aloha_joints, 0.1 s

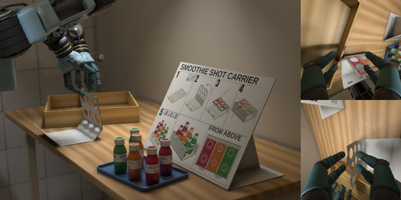R joints 111 -7 -107 102 -99 80 118, 392 95 178, 46 -7 -88, -88 12 -47, 25, tips 19 -20 131, 19 21 131, -19 21 131, -19 -20 131. L joints 92 70 -101 97 -64 68 -67, 478 269 146, 2 -47 -88, 4 -88 47, 66, tips 18 41 131, 19 -41 131, -19 -41 131, -19 41 131. Torso joints 804. Base. Camera -201 -1397 471, 48 85 -21, 87 -49 -3
[1.609, 1.217, -1.768, 1.695, -1.121, 1.187, -1.175, 0.59, 0.018, 0.041, 0.131, 0.019, -0.041, 0.131, -0.019, -0.041, 0.131, -0.019, 0.041, 0.131, 1.936, -0.123, -1.861, 1.786, -1.726, 1.392, 2.068, 0.23, 0.019, -0.020, 0.131, 0.019, 0.021, 0.131, -0.019, 0.021, 0.131, -0.019, -0.020, 0.131, 0.804, 0.000, 0.000, 0.000]

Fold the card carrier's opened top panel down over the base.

[1.609, 1.217, -1.768, 1.694, -1.121, 1.187, -1.175, 0.59, 0.018, 0.041, 0.131, 0.019, -0.041, 0.131, -0.019, -0.041, 0.131, -0.019, 0.041, 0.131, 1.931, -0.125, -1.858, 1.771, -1.719, 1.389, 2.050, 0.23, 0.019, -0.020, 0.131, 0.019, 0.021, 0.131, -0.019, 0.021, 0.131, -0.019, -0.020, 0.131, 0.804, 0.000, 0.000, 0.000]
